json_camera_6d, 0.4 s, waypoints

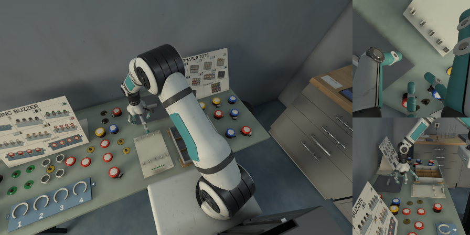R -217 4 968, 0 58 82, -98 16 -11, 64, tips 0 -43 146, 112 -36 130, 23 31 146, -22 31 146, -110 -36 132. Base. Camera 1687, 0 -58 -82
{"arm": {"position": [-0.217, 0.004, 0.968], "rotation": [0.188, 0.802, -0.566, -0.982, 0.155, -0.106], "gripper": 0.064, "thumb": [0.000, -0.043, 0.146], "index": [0.112, -0.036, 0.130], "middle": [0.023, 0.031, 0.146], "ring": [-0.022, 0.031, 0.146], "little": [-0.110, -0.036, 0.132]}, "base": [0.000, 0.000, 0.000]}

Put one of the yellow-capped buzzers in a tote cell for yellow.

{"arm": {"position": [-0.339, 0.029, 0.954], "rotation": [0.135, 0.810, -0.571, -0.991, 0.110, -0.079], "gripper": 0.063, "thumb": [0.000, -0.039, 0.146], "index": [0.114, -0.037, 0.129], "middle": [0.023, 0.032, 0.147], "ring": [-0.023, 0.032, 0.146], "little": [-0.113, -0.037, 0.128]}, "base": [0.000, 0.000, 0.000]}
